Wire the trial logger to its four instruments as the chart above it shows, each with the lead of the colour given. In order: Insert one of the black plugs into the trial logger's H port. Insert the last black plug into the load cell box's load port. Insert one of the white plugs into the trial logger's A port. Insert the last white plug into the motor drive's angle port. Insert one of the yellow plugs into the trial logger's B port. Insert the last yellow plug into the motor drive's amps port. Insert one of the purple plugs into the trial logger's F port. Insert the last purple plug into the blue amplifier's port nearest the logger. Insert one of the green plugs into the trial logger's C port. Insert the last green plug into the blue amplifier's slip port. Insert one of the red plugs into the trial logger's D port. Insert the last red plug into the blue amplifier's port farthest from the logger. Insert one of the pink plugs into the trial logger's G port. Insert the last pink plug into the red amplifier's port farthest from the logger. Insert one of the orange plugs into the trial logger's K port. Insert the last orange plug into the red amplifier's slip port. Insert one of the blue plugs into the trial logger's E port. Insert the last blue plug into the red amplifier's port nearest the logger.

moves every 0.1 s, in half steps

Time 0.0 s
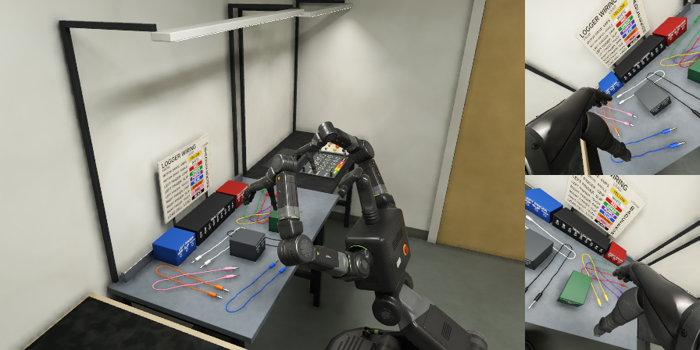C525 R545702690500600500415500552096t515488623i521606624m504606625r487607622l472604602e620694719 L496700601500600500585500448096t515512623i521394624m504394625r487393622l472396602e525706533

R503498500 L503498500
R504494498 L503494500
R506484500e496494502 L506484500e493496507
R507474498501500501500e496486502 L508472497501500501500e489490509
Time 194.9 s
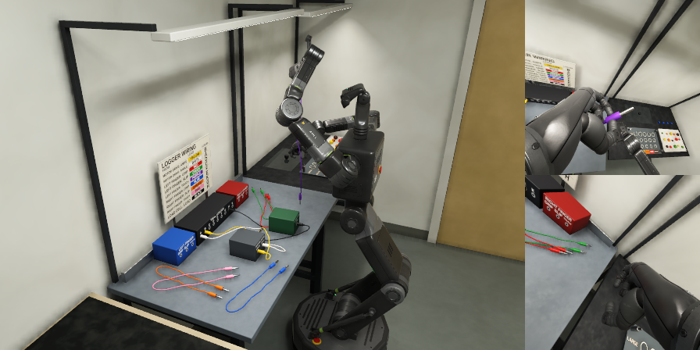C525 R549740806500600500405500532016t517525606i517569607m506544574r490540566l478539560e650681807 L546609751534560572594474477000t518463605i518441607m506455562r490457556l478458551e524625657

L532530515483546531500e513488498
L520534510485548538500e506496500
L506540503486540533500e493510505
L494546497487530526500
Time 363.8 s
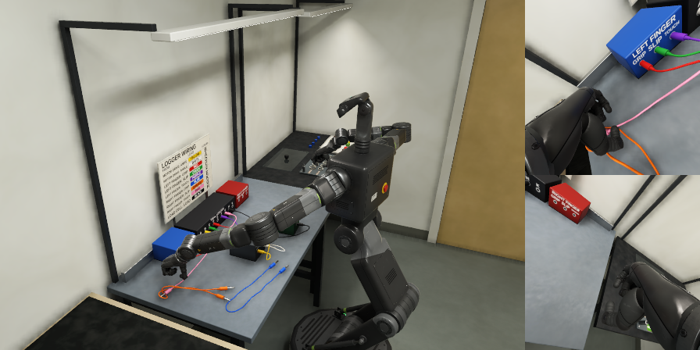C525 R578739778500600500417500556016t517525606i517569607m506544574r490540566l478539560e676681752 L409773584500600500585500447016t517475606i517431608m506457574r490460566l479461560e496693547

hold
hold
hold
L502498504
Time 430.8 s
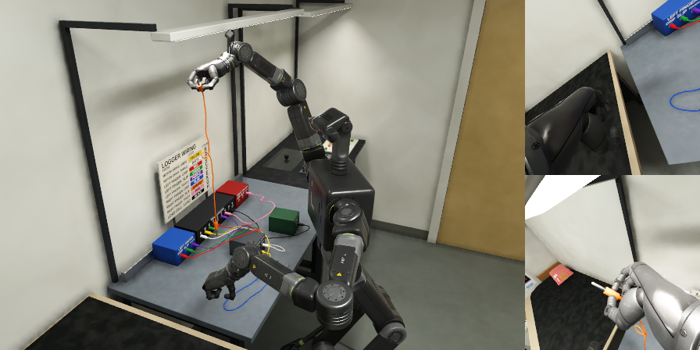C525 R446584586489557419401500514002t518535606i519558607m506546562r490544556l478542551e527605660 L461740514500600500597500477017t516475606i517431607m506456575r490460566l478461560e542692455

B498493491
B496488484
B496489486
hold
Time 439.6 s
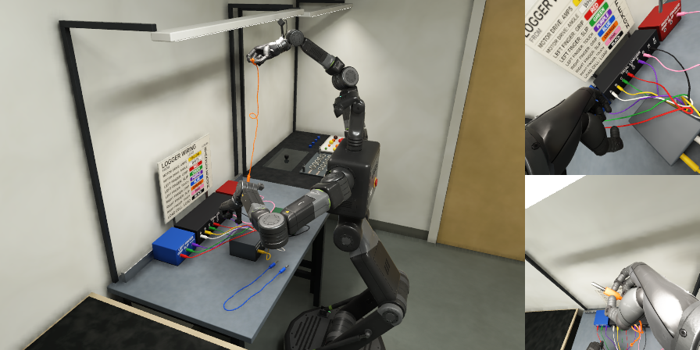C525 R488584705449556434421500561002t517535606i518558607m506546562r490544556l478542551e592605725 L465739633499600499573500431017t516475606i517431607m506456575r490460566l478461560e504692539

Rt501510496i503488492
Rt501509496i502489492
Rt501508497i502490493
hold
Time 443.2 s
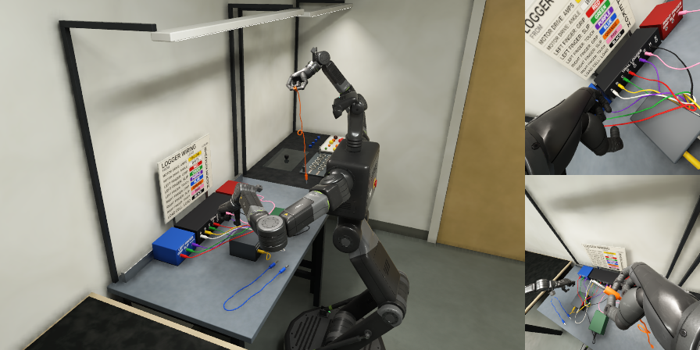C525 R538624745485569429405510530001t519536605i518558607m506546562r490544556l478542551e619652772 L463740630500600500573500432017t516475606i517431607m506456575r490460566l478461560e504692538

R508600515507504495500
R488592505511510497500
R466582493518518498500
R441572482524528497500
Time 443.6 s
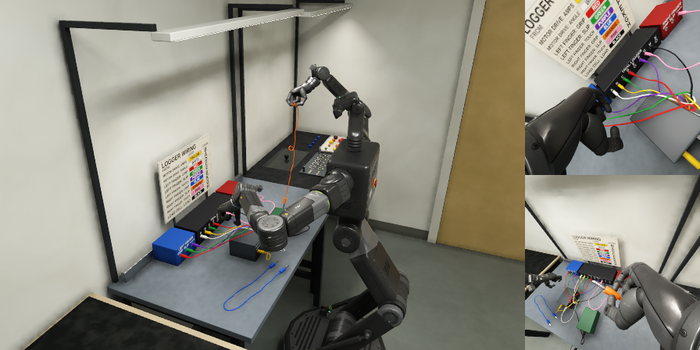C525 R537647747482575436408510537001t519536605i518558607m506546562r490544556l478542551e625662774 L463740630500600500573500432017t516475606i517431607m506456575r490460566l478461560e504692538

R424566474530536497500e483478498
R415562469532538494500
R411560468532540491500
R411562468529542491500
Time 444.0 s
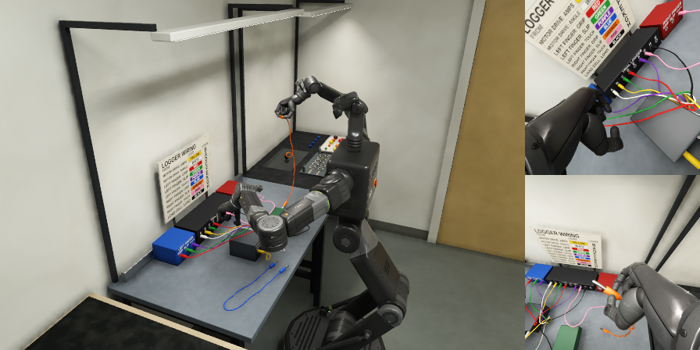C525 R520661743473587459421503561001t519536605i518558607m506546562r490544556l478542551e618655773 L463740630500600500573500432017t516475606i517431607m506456575r490460566l478461560e504692538

R413566468528540490500
R420574466521536489500
R427582464514530488500e401446470
R436596464507524490500t501518490i504481486e405466471
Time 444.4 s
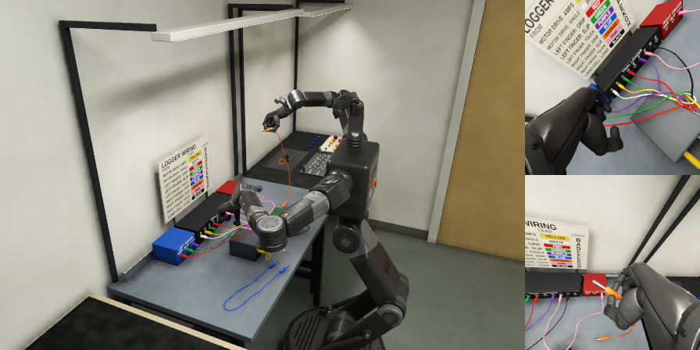C525 R503677737473594480438499579001t519536605i518558607m506546562r490544556l478542551e599643769 L462740630500600500573500432017t516475606i517431607m506456575r490460566l478461560e504692538

R443602465501518493500t500514493i503484489e409486475
R452610467495520493500t501517491i504483487e410506478
R453612471490524493500t501519490i504481485e408514476
R451614477487534494500t502520489i504480484e405524474
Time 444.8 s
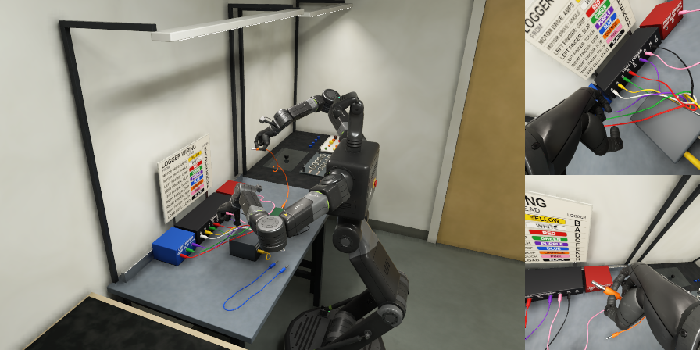C525 R493696731475595482449502586001t518536605i519558607m506546562r490544556l478542551e580642763 L462740630500600500573500432017t516475606i517431607m506456575r490460566l478461560e504692538

R449614481483542495500e404532470
R450614487481550497500
R451614491480554498500
R454616491480556501500
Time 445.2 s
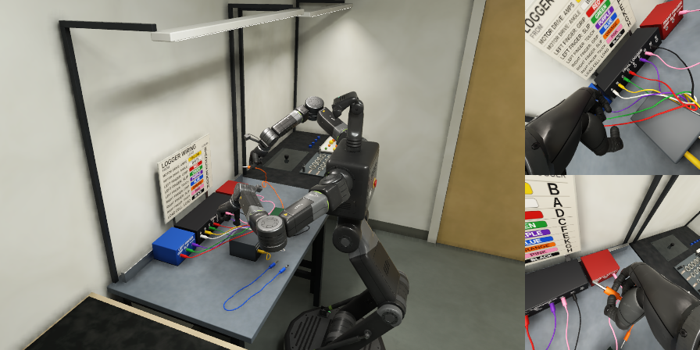C525 R481723727472594478482517597001t518536605i518558607m506546562r490544556l478542551e561651757 L462740630500600500573500432017t516475606i517431607m506456575r490460566l478461560e504692538

R458618489482556502500e422572462
R464616486483556501500e428574457
R468616487483556501500e435574452
R475608489487548502500
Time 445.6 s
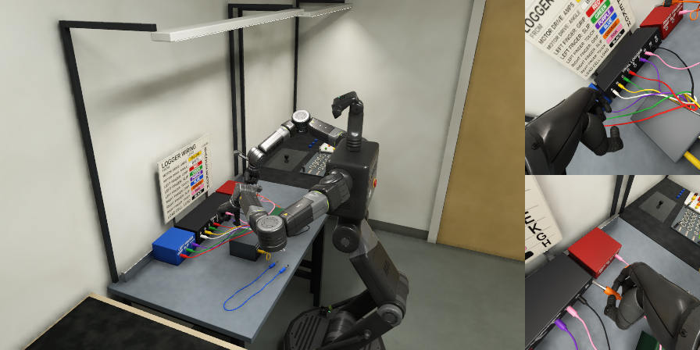C525 R472747724463591480520529594001t518536605i518558607m506546562r490544556l478542551e546667748 L462740630500600500573500432017t516475606i517431607m506456575r490460566l478461560e504692538

R484596491490538502500
R490578493493526502500
R496568499496514502500
R500558500499506501500t501517491i504481486
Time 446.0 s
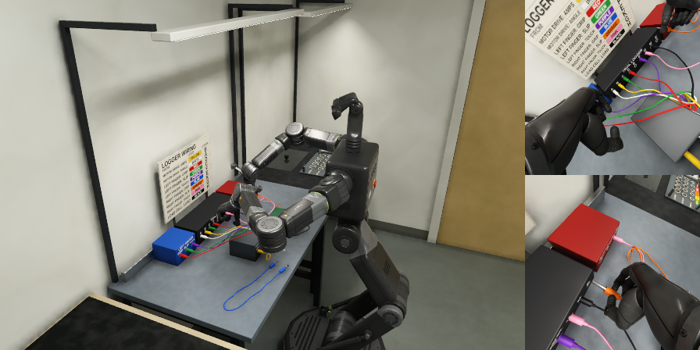C525 R469765723459590483538534586001t518536605i518558607m506546562r490544556l478542551e540680743 L462740630500600500573500432017t516475606i517431607m506456575r490460566l478461560e504693538

R503552500i504482486e492528485
R503544500t500513494i503485489m500500499r500500499l500500499
R501534501t499508497i502489492
R503528503
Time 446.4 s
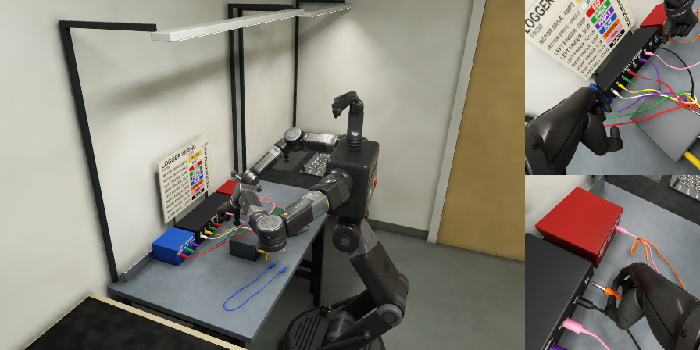C525 R469775723459589483539534585001t518536605i519558607m506546561r490544555l478542550e539685740 L462740630500600500573500432017t516475606i517431607m506456575r490460566l478461560e504692538

R503516503t500507498i502490493m500500501e500524500
Ri502490493
Rt501508497l501500501
hold
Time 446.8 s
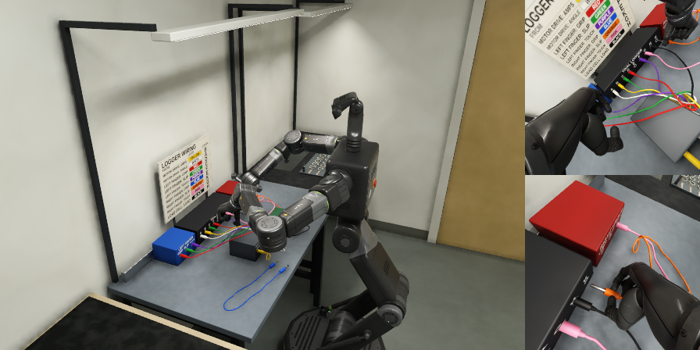C525 R469777723459589483539534586002t517535606i519558607m506546562r490543555l478542550e539688741 L462740630500600500573500432017t516475606i517431607m506456575r490460566l478461560e504692538

R503498500
hold
R501498501
R499498504497496494500
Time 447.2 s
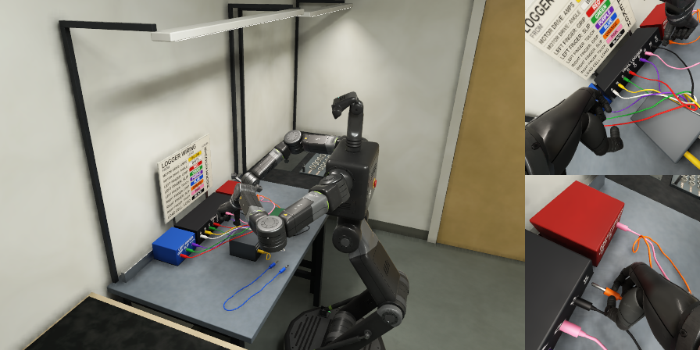C525 R469777723458589483539534586002t517535606i518558607m506546562r490544555l478542551e539688741 L462740630500600500573500432017t516475606i517431607m506456575r490460566l478461560e504692538

R495496509494492486500
R492496509
R490498508
R489498506
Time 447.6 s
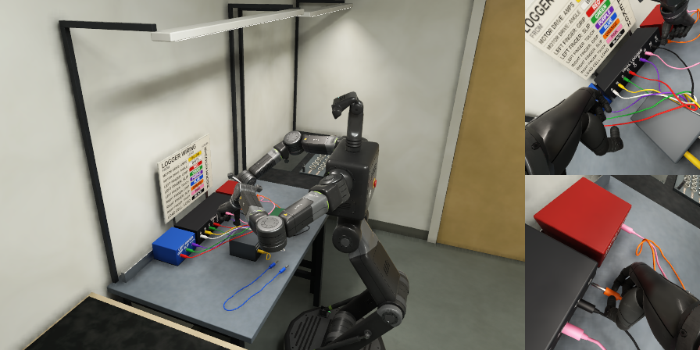C525 R467777724465591480538534586002t517535606i518558607m506546562r490544555l478542551e538689739 L462740630500600500573500432017t516475606i517431607m506456575r490460566l478461560e504692538

R488496508
R492496506
hold
hold
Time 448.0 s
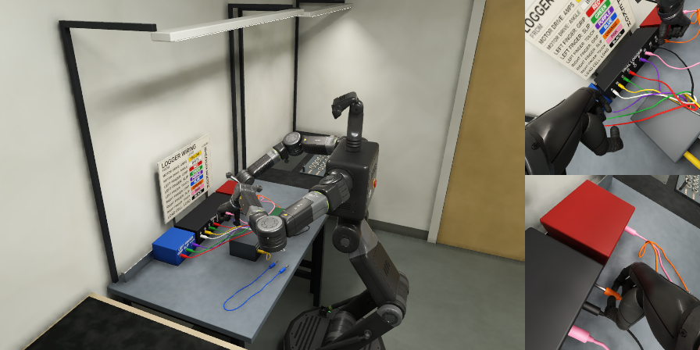C525 R465777725465591479538534586002t518535606i518558607m506546562r490544555l478542551e538690738 L462740630500600500573500432017t516475606i517431607m506456575r490460566l478461560e504692538

hold
R500498503
R496498504
R489498506
R485498508
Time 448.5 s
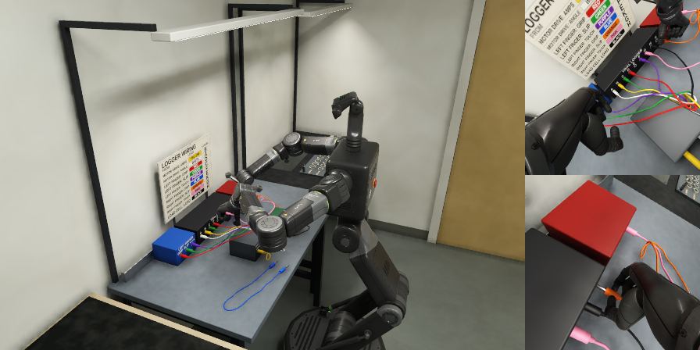C525 R464777725465591479538534586002t517535606i518558607m506546562r490544555l478542551e537690738 L462740630500600500573500432017t516475606i517431607m506456575r490460566l478461560e504692538

R481496512t501511494i502488492r500500501
R478496512t503513493i503486490
R475496513t503515492i502484489
R472494513t504518491i499482486
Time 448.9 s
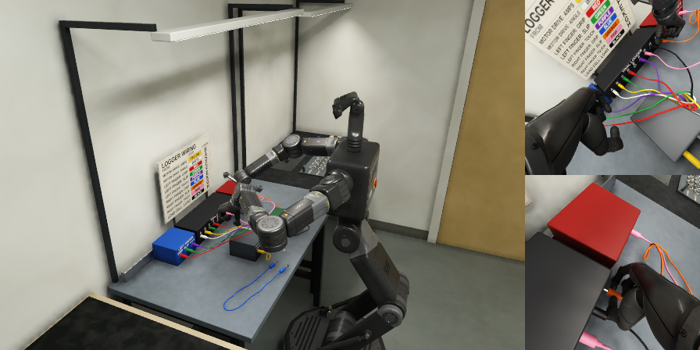C525 R461777727465591479539534586001t515536605i520558607m506546562r490543556l478542551e536692735 L463740630500600500573500432017t516475606i517431607m506456575r490460566l478461560e504692538

R474494514t505519490i503481485
R477494514t506520490i505480485
R479494514t506520488i504481487
R486496509
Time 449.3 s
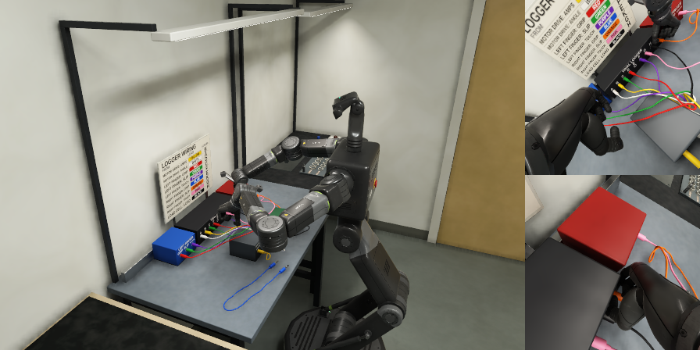C525 R458777728465591479539534586001t515536604i518558607m506546562r490543556l478542551e535694732 L463740630500600500573500432017t516475606i517431607m506456575r490460566l478461560e504692538

hold
hold
R501496501
R508496500
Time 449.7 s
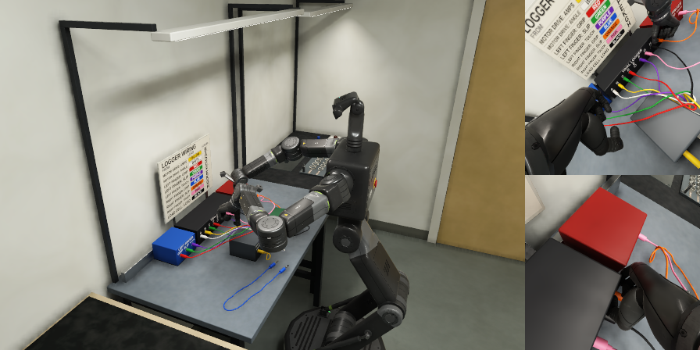C525 R458777728465591480539534586000t515537604i518559607m506546562r490543556l478542551e535694732 L463740630500600500573500432017t516475606i517431607m506456575r490460566l478461560e504692538

R508496500
Rt504518489i504482488
Rt503514492i503485491m500500499r499500499l500500499
Rt502510495i502489494r499501498
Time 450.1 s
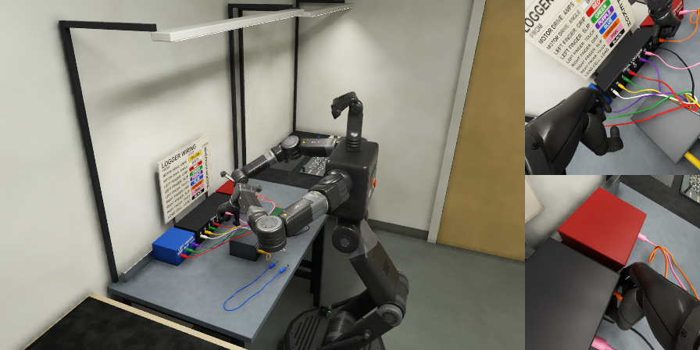C525 R458777728465591480538534586001t516536605i519558607m506546562r490543556l478542551e535693734 L462740630500600500573500432017t516475606i517431607m506456575r490460566l478461560e504692538

Rr500500499
Rt501505497i501494497
Rt500501500i500499500m500500501r500500501l500500501
Rt500499500i500501500r500500501
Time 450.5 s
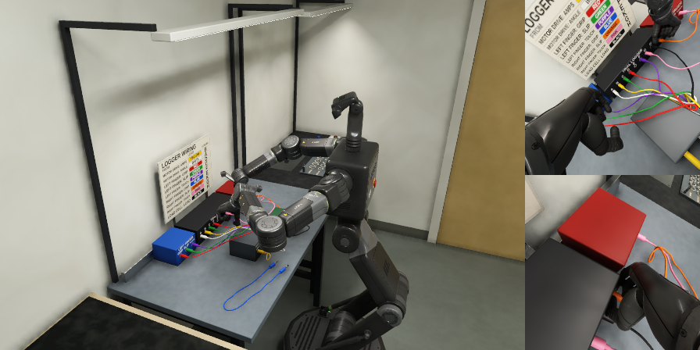C525 R458777728465591480538534586002t516535605i518559608m506546562r490544555l478542550e536693734 L462740630500600500573500432017t516475606i517431607m506456575r490460566l478461560e504692538

Rt500499500i500502500
Rt500498499i500502499
Rt500497500i500502500
Rt500494500i499505500m500499504r500498503l500500501
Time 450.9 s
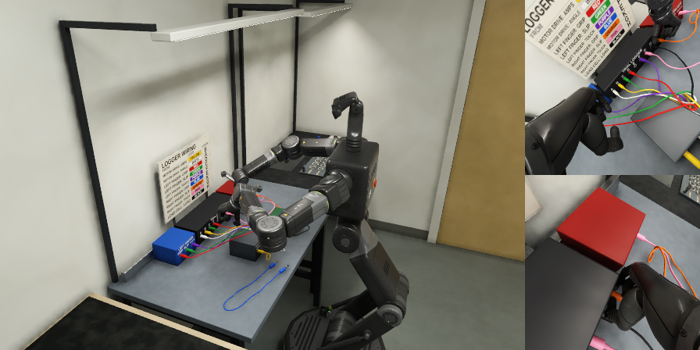C525 R459777728465591480538534586007t516532605i518562607m506546562r490543556l478542551e536693734 L462740630500600500573500432017t516475606i517431607m506456575r490460566l478461560e504692538

Rt501496501m500499506r500499503l501498504
Rm500500506r500498506l501497506
Rm500500506r500499504l501498504
R503492500m500499505
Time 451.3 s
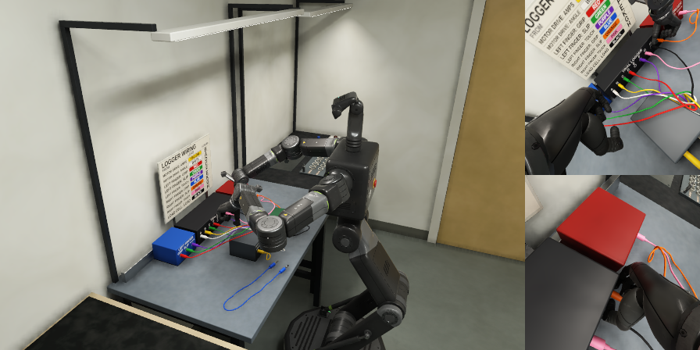C525 R459777728465591480538534586011t517529606i517566607m506545570r490541562l478540556e536693734 L462740630500600500573500432017t516475606i517431607m506456575r490460566l478461560e504692538

R504484498m500499504r500500502l500500502
R508470500m500499503r500500502
R515454498500498500500r500500502
R524440495497492500500t500496500i500503500m500500501r500500502l501500502
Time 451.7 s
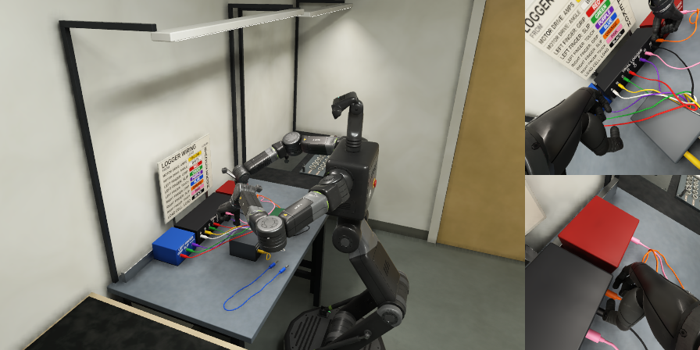C525 R460772728465591479538534586011t517529606i517566607m506543574r490541564l478539558e537689737 L462740630500600500573500432017t516475606i517431607m506456575r490460566l478461560e504692538

R534434495497480500500
R541434502496468499500
R547438507493454499500r500499501e552446565
R551440509491442498500
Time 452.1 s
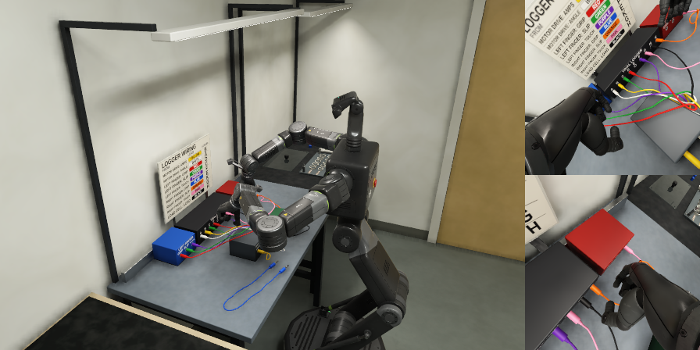C525 R469757727472590468514537592016t517525606i517569608m506543574r490541566l479539560e544679749 L462740630500600500573500432017t516475606i517431607m506456575r490460566l478461560e504692538

R552440511491436498500
R552448511493434496500
R551450509494434497500
R553462504497434500500
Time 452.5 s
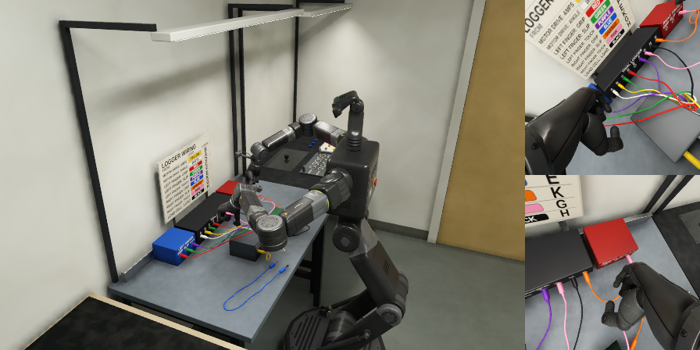C525 R478748729489589456478541589016t517525606i517569608m506543574r490540566l479539560e558672761 L462740630500600500573500432017t516475606i517431607m506456575r490460566l478461560e505691538

R551474500502436504500e560484538
R549484496503436508500e554492533
R551492492503438511500e555502531
R552496490501438514500e564506533
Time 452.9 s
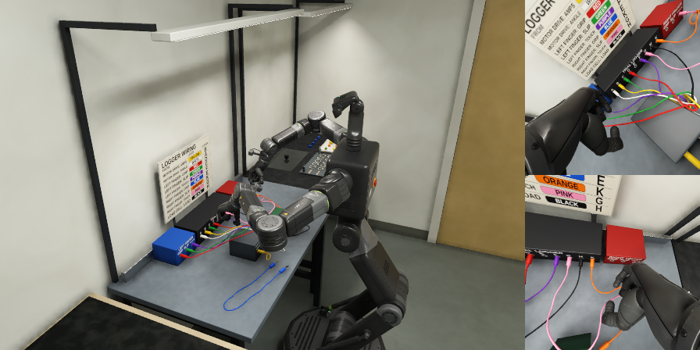C525 R490744728506590457435536567016t517525606i517569608m506543574r490540566l479539560e570671768 L462740630500600500573500432017t516475606i517431607m506456575r490460566l478461560e504692538

R558508490501440514500e562512529
R562510491502440518500e567516528
R569524489505440521500e571520526
R579540490505440524500
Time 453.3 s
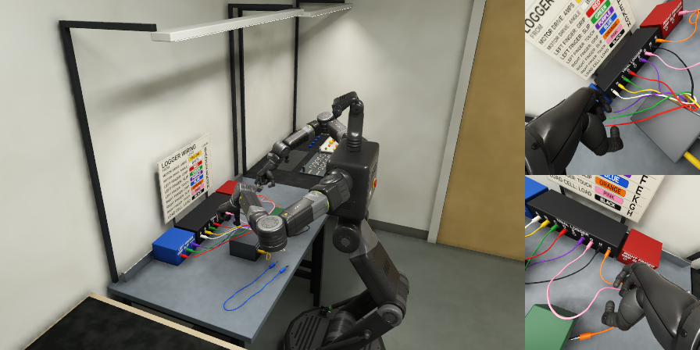C525 R503748726511592464409524534016t517525606i517569608m506543574r490540566l479539560e583674774 L462740630500600500573500432017t516475606i517431607m506456575r490460566l478461560e504692538

R587554487506440527500
R589558488504446528500
R580554489500452527500
R565544491500462521500
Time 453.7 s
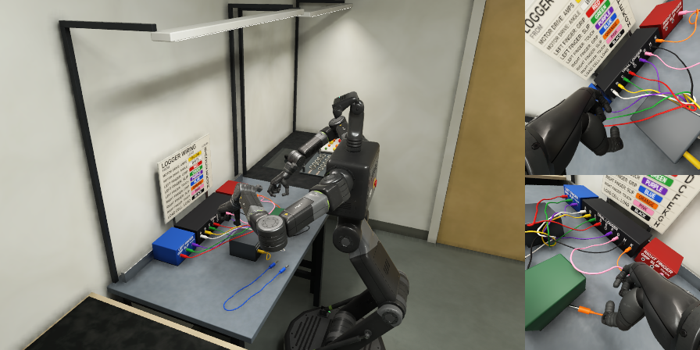C525 R520760724506595469400505498016t517525606i517569608m506543574r490540566l479539560e601681778 L463740630500600500573500432017t516475606i517431607m506456575r490460566l478461560e504692538

R544530493499474516500
R525518496500486508500
R510506498499494504500
hold
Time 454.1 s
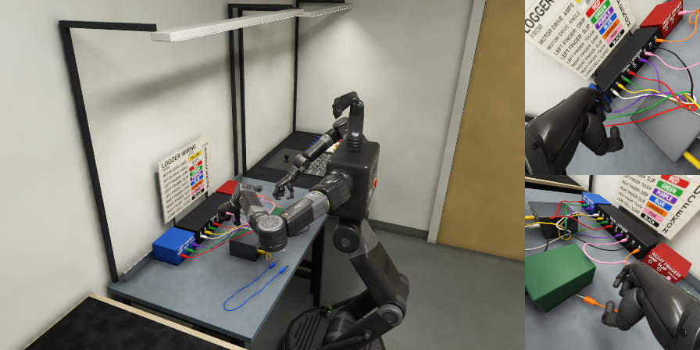C525 R524763723503595469401499489016t517525606i517569608m506543574r490540566l479539560e607683778 L462740630500600500573500432017t516475606i517431607m506456575r490460566l478461560e504692538

hold
hold
R501508496
R502518491
R503532481
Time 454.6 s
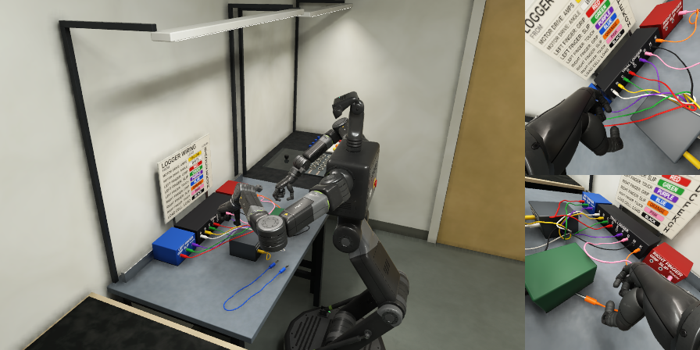C525 R524765722503595469401500489016t517525606i517569608m506543574r490540566l479539560e606684778 L463740630500600500573500432017t516475606i517431607m506456575r490460566l478461560e504692538

R503542476
R504550471
R506552470
R506550473500500500500
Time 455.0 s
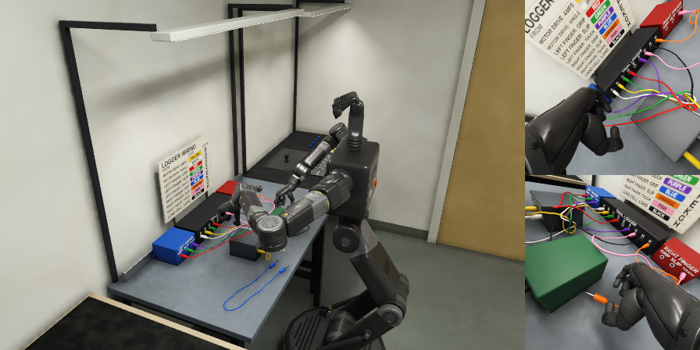C525 R525775717503595469401500489016t517525606i517569608m506543574r490540566l479539560e602691777 L462740630500600500573500432017t516475606i517431607m506456575r490460566l478461560e504692538

R505548480
R502540489
R503532494t500502500i500497500
R501522499i500498499
